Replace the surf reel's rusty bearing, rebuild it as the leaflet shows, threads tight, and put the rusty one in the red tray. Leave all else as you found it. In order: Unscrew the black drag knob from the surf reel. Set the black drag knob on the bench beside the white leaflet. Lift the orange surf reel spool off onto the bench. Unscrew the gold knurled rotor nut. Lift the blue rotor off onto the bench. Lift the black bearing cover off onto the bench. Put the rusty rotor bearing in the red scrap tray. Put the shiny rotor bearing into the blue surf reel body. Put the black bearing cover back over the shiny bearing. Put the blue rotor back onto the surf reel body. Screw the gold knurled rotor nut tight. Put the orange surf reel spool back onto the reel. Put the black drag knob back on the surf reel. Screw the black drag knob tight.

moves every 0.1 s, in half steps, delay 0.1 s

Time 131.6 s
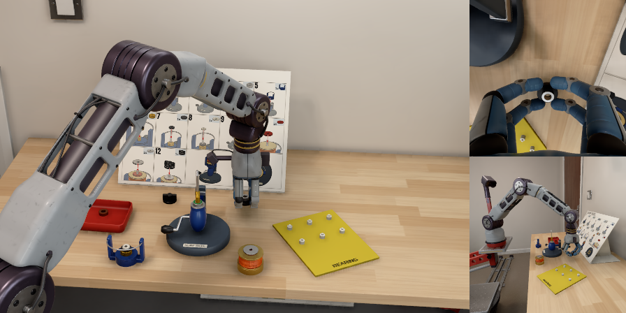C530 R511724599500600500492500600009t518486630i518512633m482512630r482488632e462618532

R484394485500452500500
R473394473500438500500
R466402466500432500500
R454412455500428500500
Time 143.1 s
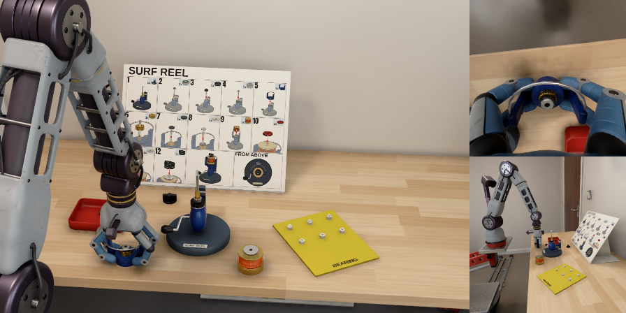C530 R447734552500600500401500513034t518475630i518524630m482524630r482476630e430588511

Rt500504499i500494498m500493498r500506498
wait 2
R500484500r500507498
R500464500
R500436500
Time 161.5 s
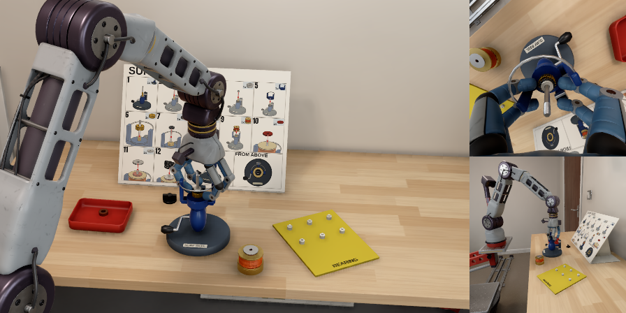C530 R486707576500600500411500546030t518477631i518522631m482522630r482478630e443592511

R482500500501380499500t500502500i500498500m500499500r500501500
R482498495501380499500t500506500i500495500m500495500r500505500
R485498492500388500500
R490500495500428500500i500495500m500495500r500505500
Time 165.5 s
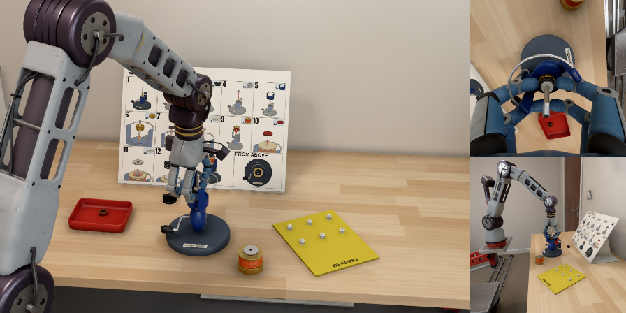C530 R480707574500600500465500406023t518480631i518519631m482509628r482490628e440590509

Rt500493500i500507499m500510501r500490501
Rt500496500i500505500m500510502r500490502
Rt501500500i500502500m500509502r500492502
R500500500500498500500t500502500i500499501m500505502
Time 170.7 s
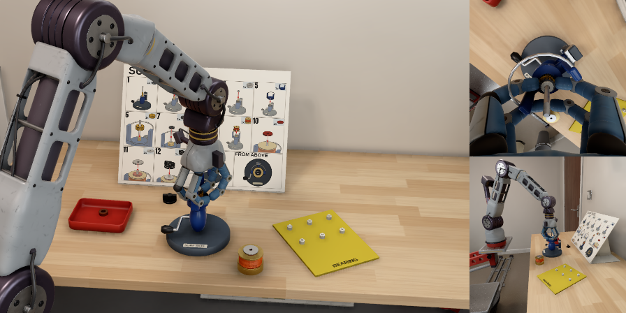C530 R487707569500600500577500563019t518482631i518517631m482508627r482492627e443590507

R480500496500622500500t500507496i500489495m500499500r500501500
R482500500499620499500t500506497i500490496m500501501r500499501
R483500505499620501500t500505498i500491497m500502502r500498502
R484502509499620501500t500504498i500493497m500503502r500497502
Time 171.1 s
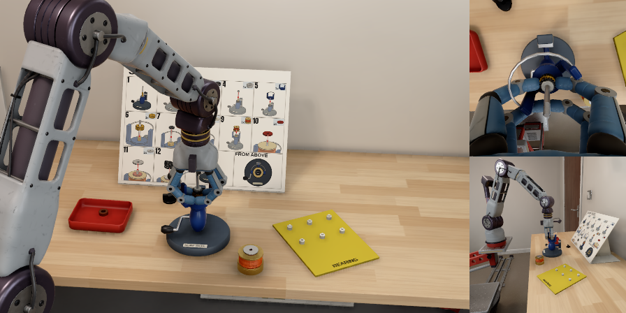C530 R483707568500600500595500469019t518482631i518517631m482507627r482492627e440588506

R487502512499620501500t501503498i500494497m500504501r500497501
R489500515499622501500t501502499i500495498m500504502r500497501
R491500517500622500500t500503499i500494498m500502501
R495502518500620500500t500505498i500492497m500499499r500501499
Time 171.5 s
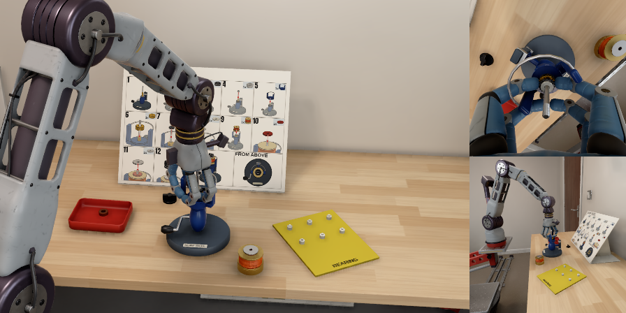C530 R480707571500600500535500406020t519482631i518517631m482511629r482489629e439589507

R500502518499618501500m500497498r500503498
R504502513499582501500t500502499i500496499m500499500r500501500
R503502506500538500500t500499500i500501500m500501501r500499501
Rm500503501r500497501
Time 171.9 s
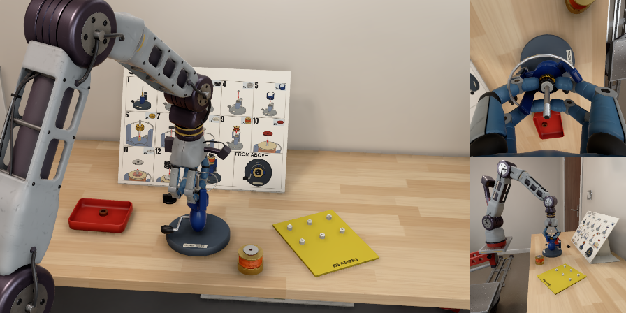C530 R480707574500600500467500406020t519482631i518518631m482510628r482490628e440590509

Rt500499500i500501500
R500500500t500499500i500501500m500503500r500497500
Rt500497500i500502500m500503500r500497500
Rt500493501i500506500m500508501r500492501
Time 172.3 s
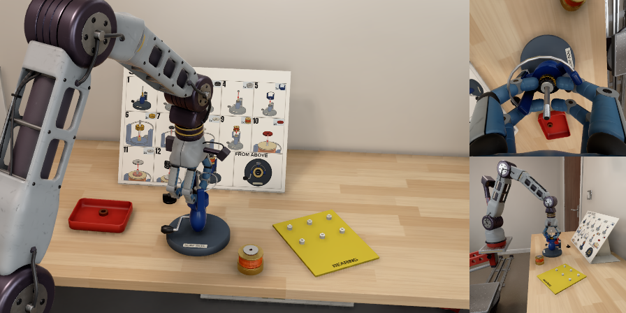C530 R480707574500600500465500406023t519480631i518519631m482512629r482488629e440590509

Rt500496500i500505499m500508501r500491501
Rt500500499i500502499m500507501
R499500499500496500500t500502499
R497500494500458500500i500499500
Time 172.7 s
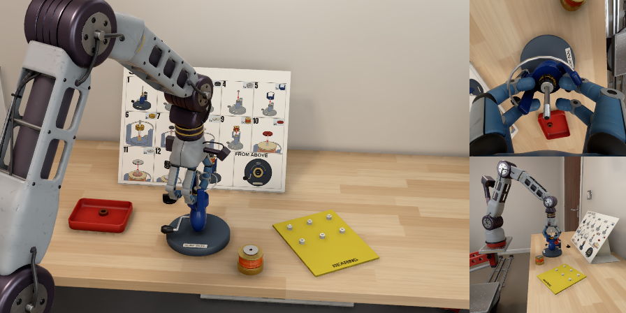C530 R480707574500600500466500406032t519476631i518524631m482521630r482479630e440590509

R499500487500414500500t500501500i500499500
R501500483501392499500
R504500483501388499500
R507500483500388500500
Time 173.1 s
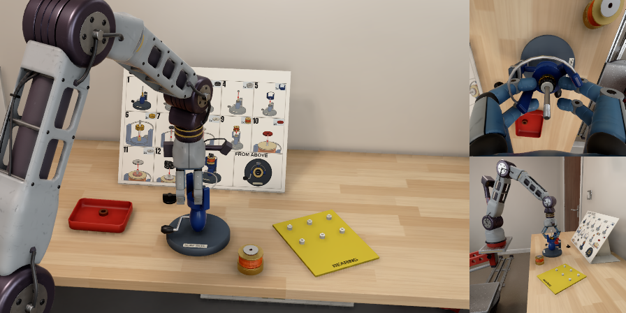C530 R480707571500600500526500404030t519477630i518523631m482522630r482478630e439589507

R511500485500388500500
R513500488501388499500
R515500492501388499500
R517500495500388500500
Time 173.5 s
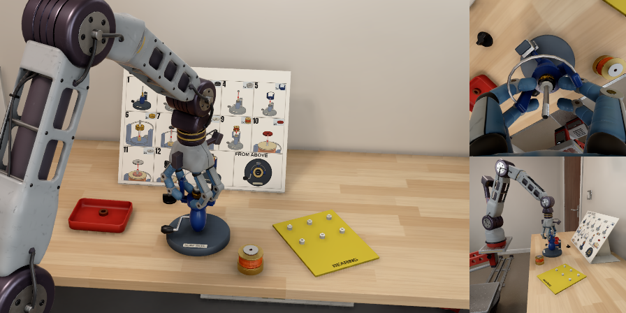C530 R482707568500600500584500445029t519477630i518523631m482522630r482478630e440588506

R517500498500386500500
R517500501500386500500
R515500505501388499500
R515500508501388499500
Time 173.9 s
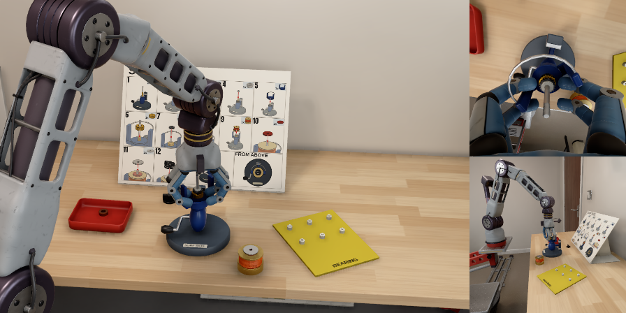C530 R486707568500600500594500535029t519477630i518523631m482522630r482478630e442589506

R514500512500388500500
R511500515500388500500
R506500516500386500500
R503500516501386499500
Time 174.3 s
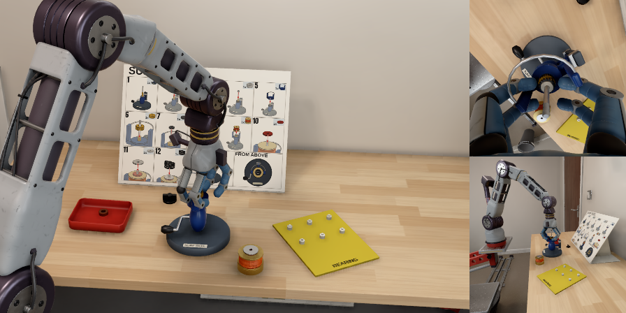C530 R488707570500600500547500588029t519477630i518523631m482522630r482478630e444591508

R500502518501388499500
R496500517500388500500
R493500517500388500500t500501500i500499500m500499500r500501500
R491498514501388499500t500505500i500495500m500496500r500504500
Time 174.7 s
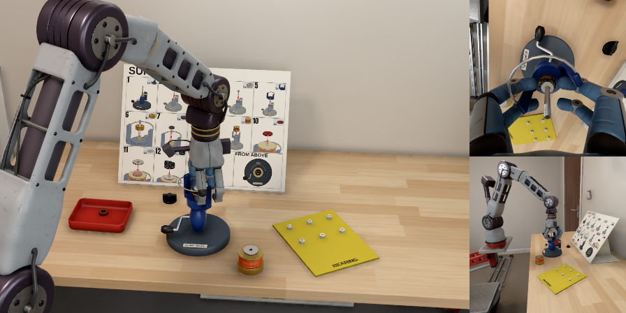C530 R488707574500600500456500590029t519477630i518523631m482522630r482478630e444592511

R488500511501392499500m500495500
R490500507500428500500t500504500i500495500r500504500
R496500504500472500500t500498500i500499500m500495500r500504500
Rm500495501r500504501
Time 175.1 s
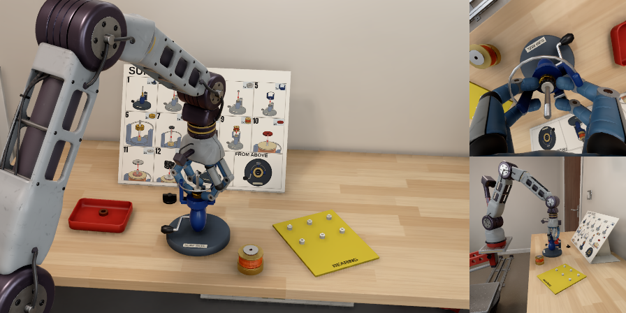C530 R486707576500600500412500547022t519481631i518519631m482517630r482482630e443592511

R500500500r500504501
Rm500495500r500505500
Rm500494500r500505500
Rr500505500
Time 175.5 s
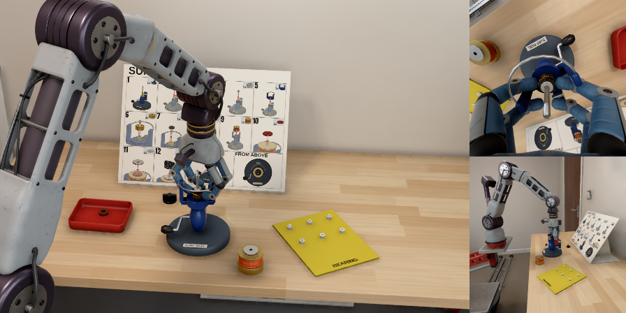C530 R486707576500600500412500547024t519479631i518519631m482513631r482486631e443592511

Rm500495500r500505500
Rm500495500r500505500
Rt500502500m500498500r500503500
Rt500508497i500490495m500492494r500508494
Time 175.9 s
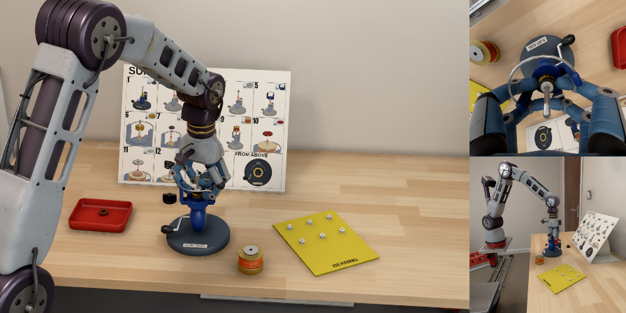C530 R486707576500600500412500547024t519479631i518519631m482506631r482492631e443592511

R501500499500504500500t500515493i500481489m500483487r500516487
R504500496500542500500t500518489i500474483m500477480r500522481
R510500491499588501500t500517490i500475484m500478482r500521483
R512500486499612501500t500518490i500474484m500477483r500523484
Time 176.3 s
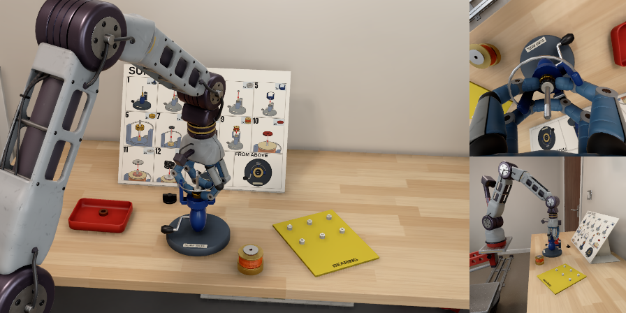C530 R487707576500600500423500564019t519482630i518518630m482504629r482494628e444592511

R509500483500616500500
R505500482500618500500
R501500483499618501500
R498500483499616501500
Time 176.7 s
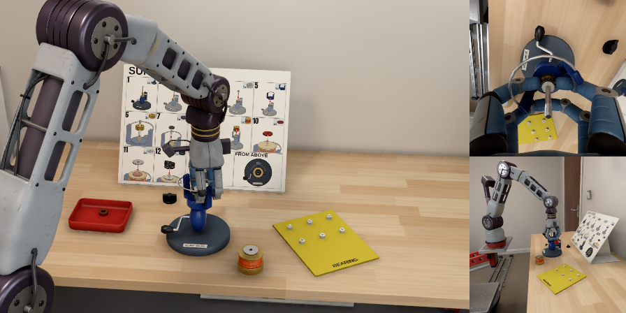C530 R489707572500600500499500600019t519483630i518518630m482504630r482494629e444591509

R494500484500616500500
R489500485500618500500
R488500489499614501500
R488500492499594501500
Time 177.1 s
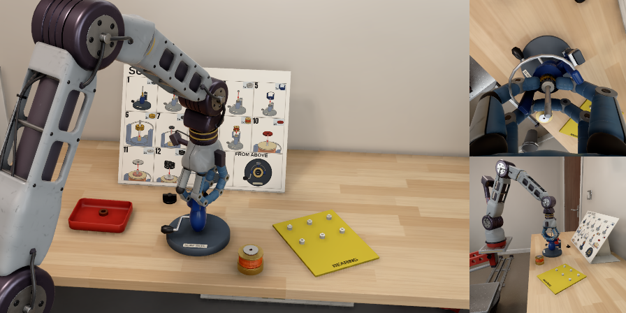C530 R487707569500600501575499566019t519483631i518518631m482504630r482494629e442590507

R490500495499572501500
R492500497500560500500
R493500498500556500500
R493500498499556501500
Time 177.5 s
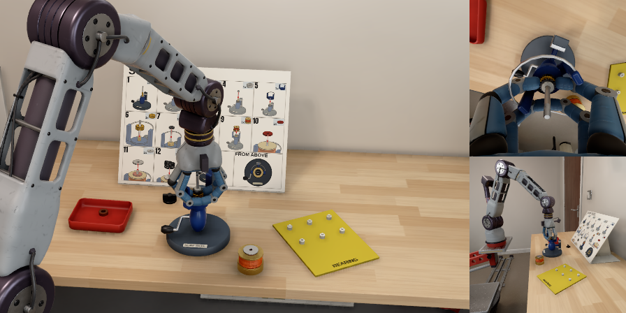C530 R485707568501600500598499519019t519483631i518518631m482504630r482494629e441589506

R492500500499556501500
R492500500500556500500
R492500500500554500500
R494500500500542500500
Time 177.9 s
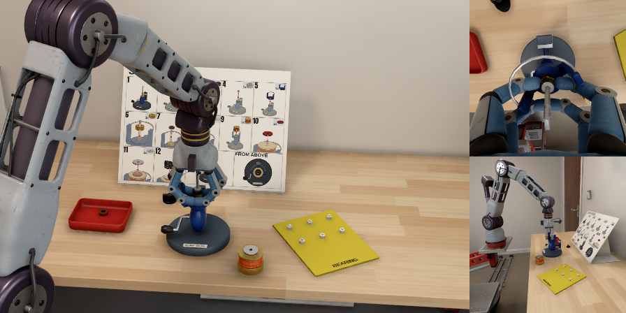C530 R483707568500600500598500478018t519483631i518518631m482504630r482494629e440589506

R497500500500530500500
R499500501500522500500
R501500499500490500500
Rt499518488i501473482r500523482
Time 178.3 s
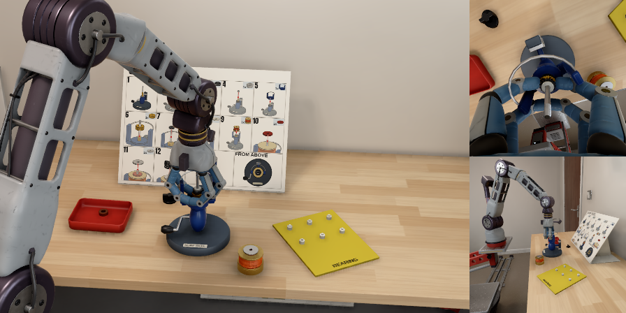C530 R482707568501600500592499461019t519483631i518518631m482504630r482494629e440588506

hold
hold
hold
R499500501500514500500
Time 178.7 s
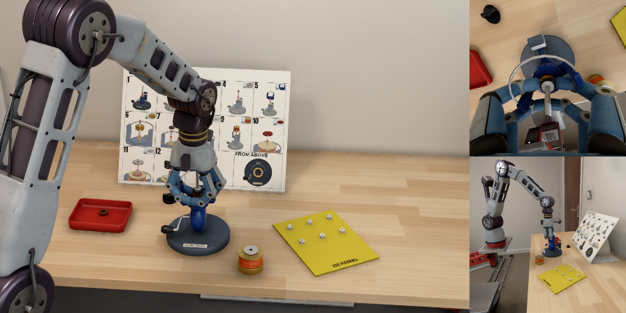C530 R483707568501600500595499468018t518483631i518518631m482504630r482494629e440588506

R497500503500526503500
R496500501500530503500
R496500501500530500500
R497500500500520500500i501474483
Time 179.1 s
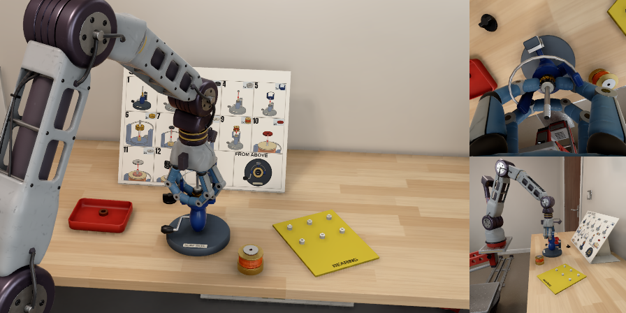C530 R482707568500600500588500452019t517483631i518518631m482504630r482494629e440589506

hold
hold
R500500500500500500500
hold
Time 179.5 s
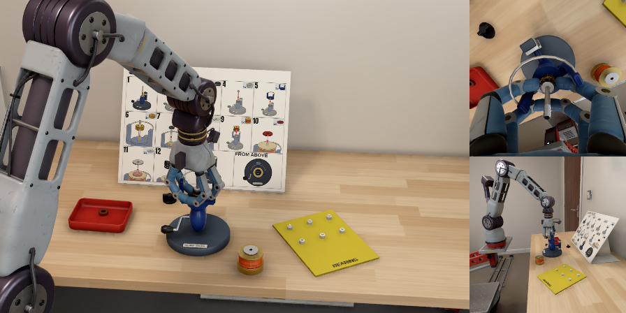C530 R482707569500600500585500447019t517483631i518518631m482504630r482494629e440589506

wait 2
Rt501516490i500477486m500480485r500520486
Rt500507497i500489496m500491495r500509495
Rt499500500i500499500m500500501r500499500
Rt500499500i500501500m500501500
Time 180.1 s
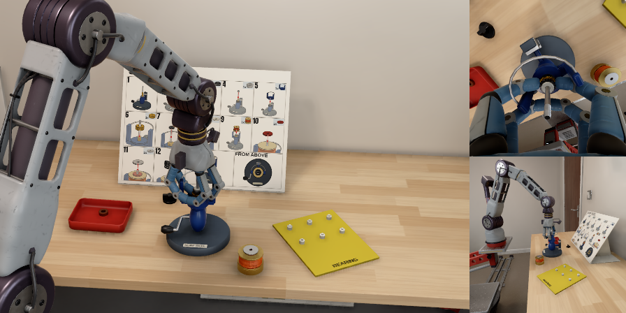C530 R482707569500600500585500448019t518483631i518518631m482505630r482494630e440589506

Rt500499499m500502499r500498499
Ri500501499m500502499r500499499
Rt500498499i500502499m500503499r500498499
Rt500495500i500505499m500507500r500493500
Rt500491501i500509500m500513501r500486501
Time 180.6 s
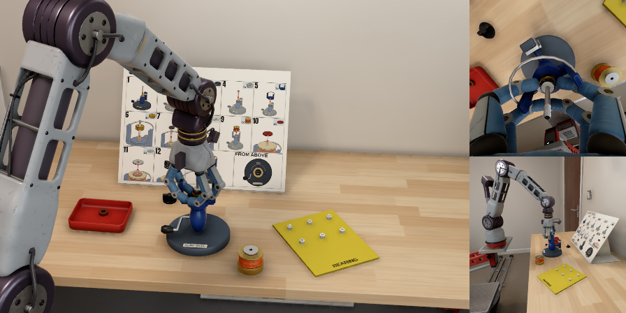C530 R482707569500600500585500447025t517480631i518521631m482508630r482491629e440589506

Rt501491500i500510500m500517501r500484501
Rt501496499i500506500r500488501
Rt501500500i500501500
Rt500503500
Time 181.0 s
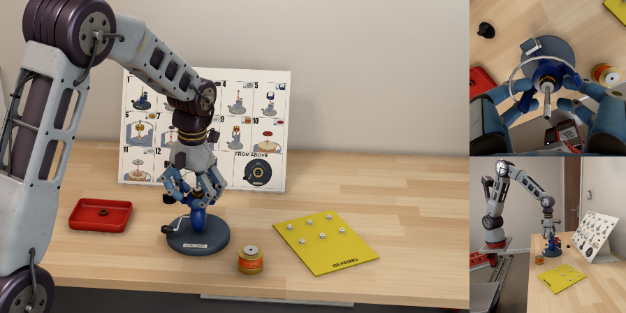C530 R482707569500600500585500447043t518471630i518530631m482524631r482475630e440589506

Ri500497500
Ri500497500
hold
hold
R500498500t500498500i500501500m500502500r500498500
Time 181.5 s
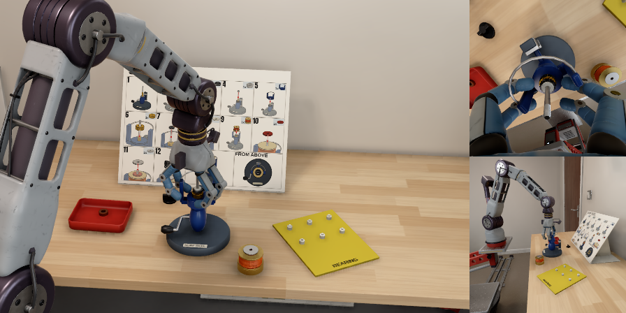C530 R482707569500600500585500447037t518474631i518527631m482526631r482474630e440589506

R500496497500502500500
Rt500494500i500505500m500505500r500495500
R500496500t500499500i500501500m500501500r500499500
R500496500t500497500i500504500m500504500r500496500
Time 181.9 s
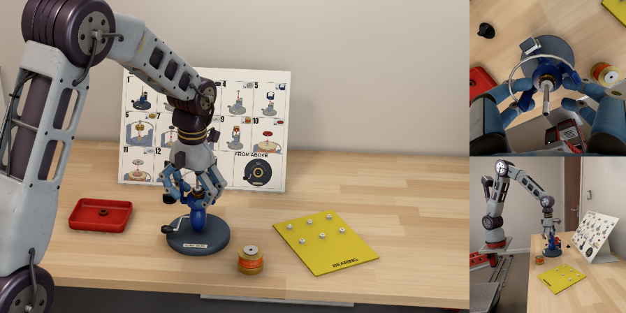C530 R482706568500600500585500447044t518470631i518530631m482530631r482471631e440588506

R500494500t501500500i500501500m500501500r500499500
R500494500t500496502i500504502m500504502r500496502
R500492500t500498502i500501500m500501500r500499500
R500492500t500497503i500503503m500503503r500497503
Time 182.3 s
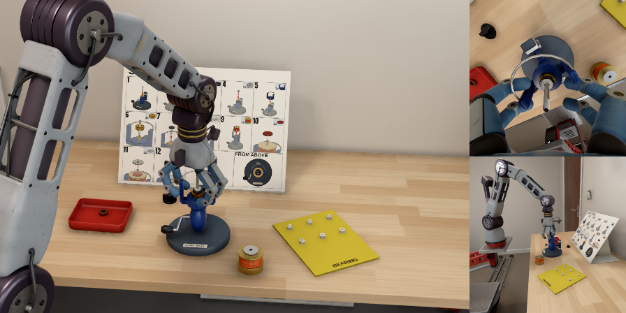C530 R482705568500600500585500447049t518467632i518532632m482532632r482468632e439588505

R500492500m500502502
R500490500t500495506i500506507m500505507r500494507
R500488500t500493509i500508510m500508510r500492510
R500488500t500492511i500507511m500507511r500493511
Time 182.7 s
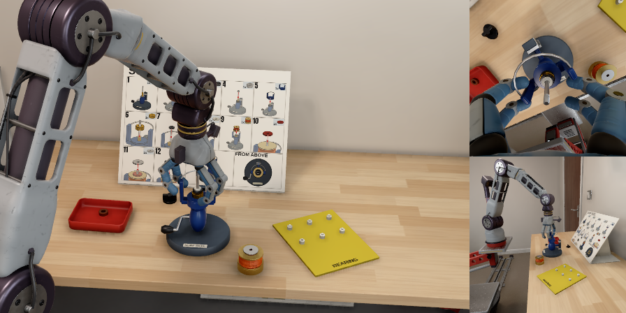C530 R482703568500600500585500447057t519464637i518537637m482537637r482463637e439587504

R500484500t500491508i500510508m500510508r500490508
R500462500t500490504i500510504m500510504r500490504
R500436500t500490500i500510501m500510501r500490501
R500416500t500493499i500506500r500494500
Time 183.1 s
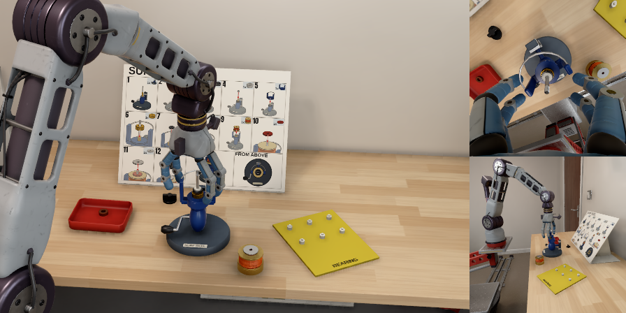C530 R482695568500600500585500447085t519450647i518551647m482551647r482449646e437585501

R506414497500496500500t500496500
R535432476500482500500
R568458453500468500500t500505500i500498500m500497500r500503500
R582486442500456500500t500505500r500503500
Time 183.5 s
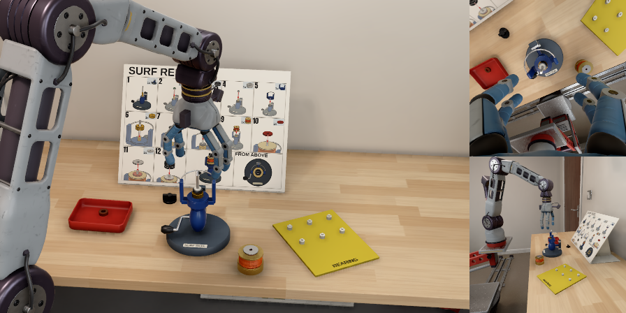C530 R489680563500600500590500457090t519447647i518553646m482553646r482447646e436583494

R582508442500448500500t500507500i500492501m500492501r500508501
R578536446500438500500t500499500i500498500m500498500r500502500
R569556451500430500500t500502500i500496500m500496500r500504500
R554574462499430499500t500504499i500495499m500495498r500505498
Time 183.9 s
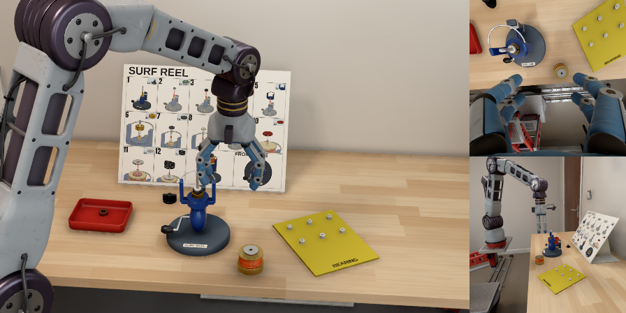C530 R505687552499600500600501501082t519451647i518549647m482548647r482452647e444585493

R543584470500434497500t500509495i500491495m500491494r500509494
R529594479501444499500t500510491i500490490m500489489r500511489
R519598485501456499500t500509490i500490487m500490487r500510487
R509592492499470499500t500506492i500496493m500496493r500504493
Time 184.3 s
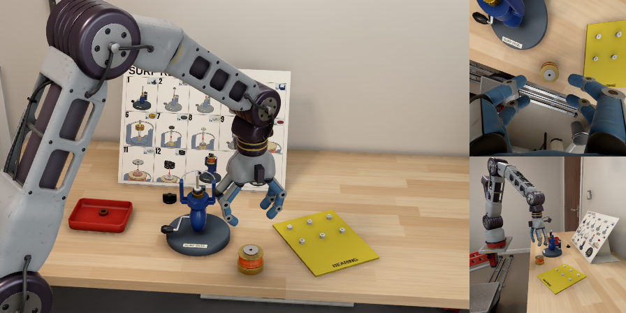C530 R512706547499600500591500541057t519463638i518536637m482535636r482465636e453590497

R504580496499482499500t500502496i500496493m500496494r500503494
R501556499501490499500t500500499i500497496r500502497
R500534500t500500499m500498498
R500514500t500502497
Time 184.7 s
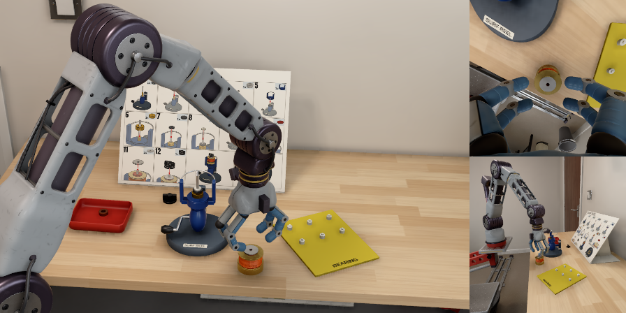C530 R513719546500600500587500550050t519465634i518531631m482531631r482469631e458594502

Rt500503499i500498500m500499500r500502500
Rt500503501i500495499m500495499r500505499
R500500500t500502498i500500501m500500499r500500501
Ri500501500m500501500r500499500
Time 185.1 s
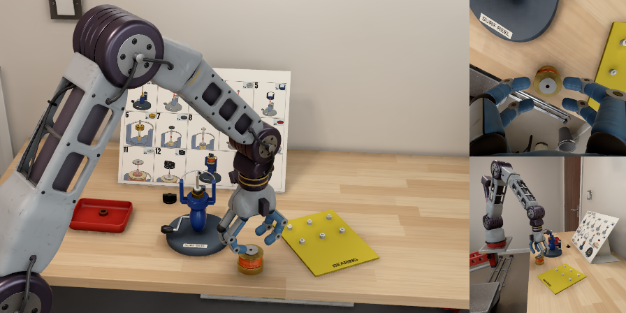C530 R513719546500600500587500550045t519469631i518530631m482530630r482470631e459594502

hold
hold
Ri500501500r500499500
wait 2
R500518500
R500534500
R500536500
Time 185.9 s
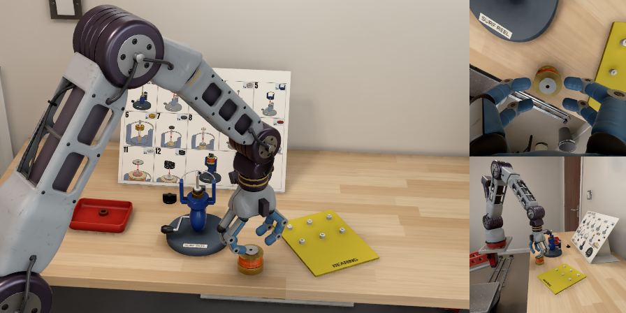C530 R513721546500600501587500549046t519469630i518531631m482531630r482469631e459595502

R500522500
R500512500
hold
hold
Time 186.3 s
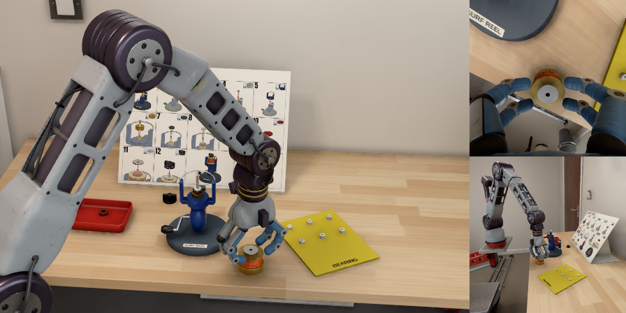C530 R513726546500600500587500549046t519469630i518531631m482531630r482469631e461597504

Rt500503500i500498500m500498500r500502500
Rt500506500i500495500m500495500r500505500
hold
Rt500504500i500495500m500495500r500505500
Rt500498500i500499500m500499500r500501500
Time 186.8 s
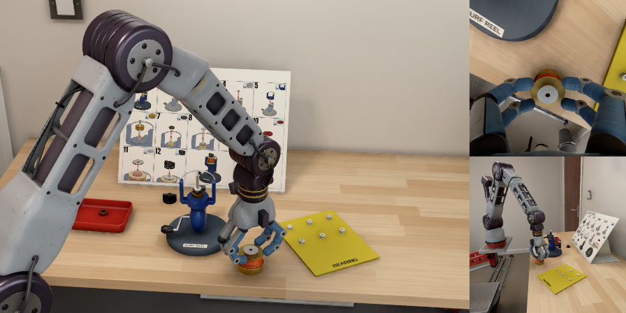C530 R513726546500600501587500550038t519474631i518527631m482527631r482473631e461597504

Rt500500499i500497499m500497499r500503499
Rt500502499i500495498m500495498r500505498
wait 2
R500486500
R500464500
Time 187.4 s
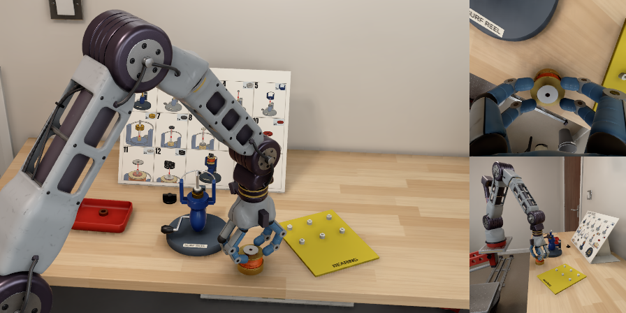C530 R513726546500600500587500550037t519473630i518526630m482526630r482474630e461597504

R500434500500498500500
R499412501500492500500
R493396507500472500500
R485392513500450500500t500502499
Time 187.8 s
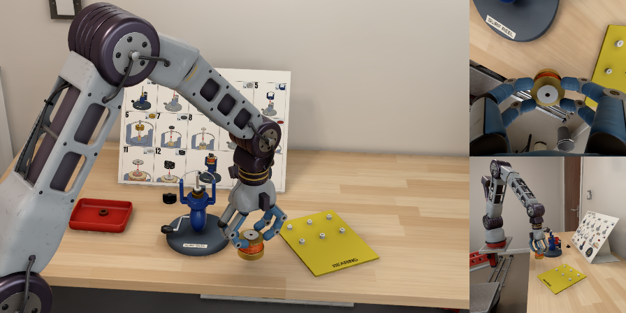C530 R513714546500600501586500552037t519473630i518526630m482526630r482474630e456592500

R478392523500434500500
R469396531499428501500
R454406541499424501500
R442422552500424500500
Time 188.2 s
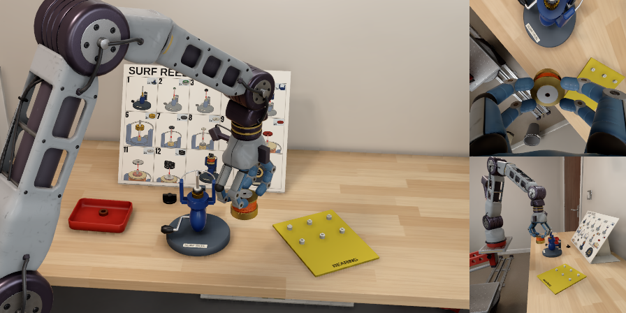C530 R507688552500600500549500587037t519473630i518526630m482526630r482474630e443585494

R430446563500432500500
R424468568500444500500
R429490564501460501500
R441506554501472501500
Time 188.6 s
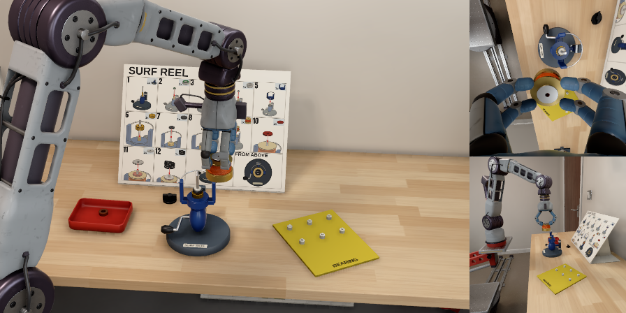C530 R492678565501600500504500600037t519473630i518526630m482526630r482474630e437584496

R460512536501484501500
R476510521500492500500
R490506509
hold
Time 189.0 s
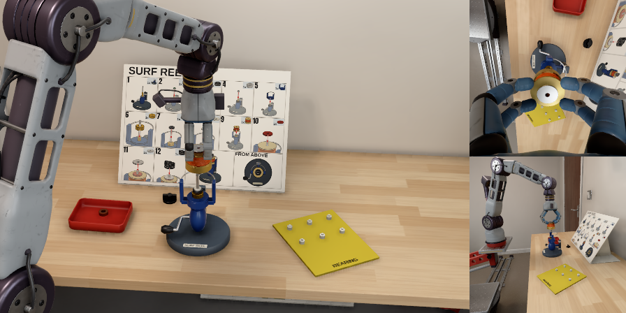C530 R485680572500600500493500600037t519473630i518526630m482526630r482474630e435585499

R500500500501500501500
hold
hold
hold
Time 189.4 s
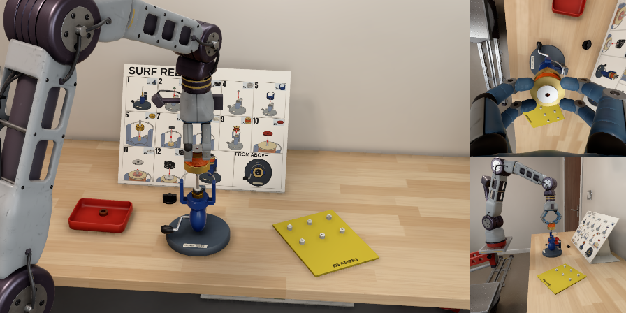C530 R484680572500600500493500600037t519473630i518526630m482526630r482474630e436585499

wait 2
R500502500
R500506500
R500510500
R500510500
R500512500
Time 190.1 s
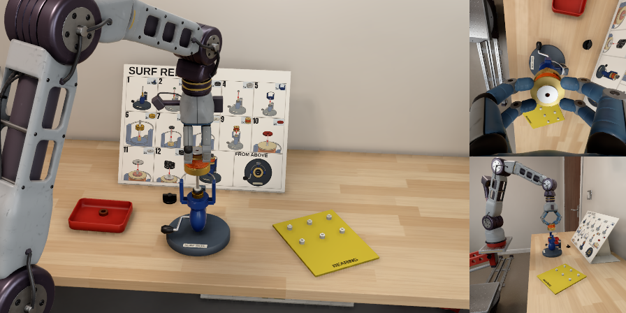C530 R484682572500600500493500600037t519473630i518526630m482526630r482474630e436585500

R500512500
R500512500
R500510500
R500510500
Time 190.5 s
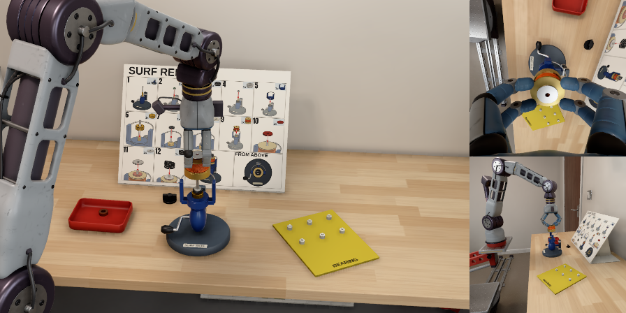C530 R484685572500600500493500600037t519473630i518526630m482526630r482474630e437585501

R500510500
R500510500
R500510500
R500512500
